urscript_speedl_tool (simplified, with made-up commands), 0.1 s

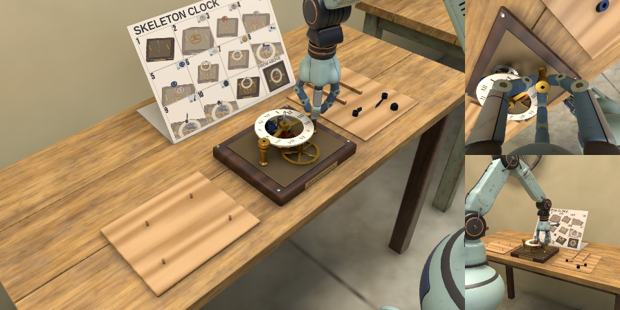R 174 657 902, 0 100 1, 79 1 -62, 19, tips 0 -18 146, 15 8 146, -16 8 146. Base. Camera 758, -2 66 75, 100 3 0

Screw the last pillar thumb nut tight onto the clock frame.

speedl(in_tool([0.000, 0.000, 0.000, 0.00, 0.00, 0.89]), a=5)
rq_move(247)
set_thumb([0.000, -0.039, 0.020])
set_index([0.045, 0.023, 0.046])
set_middle([-0.046, 0.028, 0.039])
set_base([0.000, 0.000, 0.00])
